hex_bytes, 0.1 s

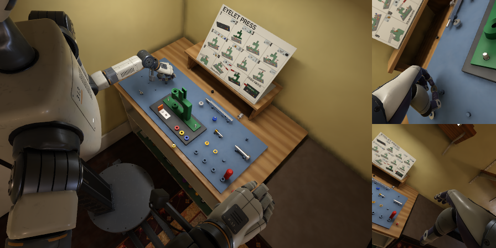R 135 477 84, 27 94 21, 75 -35 56, 96, tips 15 -12 123, 21 106 124, 4 106 125, -13 107 122, -28 104 102. L -71 915 857, -4 98 20, -98 0 -20, 7, tips 17 -30 107, 18 -61 107, 6 -43 69, -10 -40 62, -21 -39 56. Base. Camera 961, 4 86 52, 100 -5 0

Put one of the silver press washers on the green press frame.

80080080080080080000080080080080080080080080080080080080080080080082D7376FD800800800F6F800800800800800800800800800800800800800800800800800800
